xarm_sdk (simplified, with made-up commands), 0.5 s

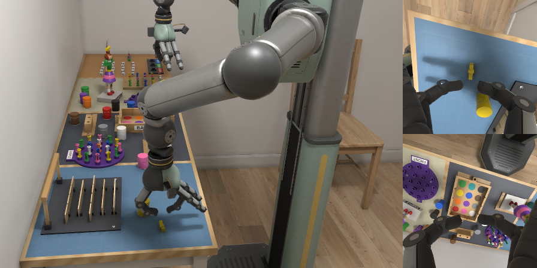R 356 -321 246, 0 0 -100, -35 94 0, 23, tips 0 -22 128, 23 102 129, 0 19 130, -23 102 129. L 405 321 49, -4 -1 -100, 99 14 -4, 21, tips 0 21 129, 23 -101 131, 0 -18 131, -23 -103 129. Base. Camera 479 1218 723, -16 -88 -44, -99 16 5
right.set_servo_cartesian([355.7, -320.7, 245.7, -179.9, 0.0, -159.8])
right.set_gripper_position(158)
right.move_thumb(0.0, -21.7, 128.5)
right.move_index(23.0, 102.3, 129.5)
right.move_middle(0.0, 19.5, 130.4)
right.move_ring(-23.0, 102.3, 129.0)
left.set_servo_cartesian([404.6, 321.5, 49.0, -177.9, 0.2, 98.1])
left.set_gripper_position(141)
left.move_thumb(0.0, 20.6, 129.0)
left.move_index(23.0, -100.8, 130.8)
left.move_middle(0.0, -18.0, 130.5)
left.move_ring(-23.0, -102.6, 128.8)
base.move(0.0, 0.0, 0.0)

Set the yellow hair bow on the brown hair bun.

right.set_servo_cartesian([356.0, -320.6, 245.9, -179.9, 0.0, -159.9])
right.move_thumb(0.0, -21.6, 128.5)
right.move_index(23.0, 101.7, 129.9)
right.move_middle(0.0, 19.6, 130.3)
right.move_ring(-23.0, 101.7, 129.7)
left.set_servo_cartesian([403.2, 321.6, 17.9, -177.8, 0.1, 98.6])
left.set_gripper_position(142)
left.move_thumb(0.0, 21.1, 128.8)
left.move_index(23.0, -103.0, 129.3)
left.move_middle(0.0, -17.6, 130.7)
left.move_ring(-23.0, -103.4, 129.3)
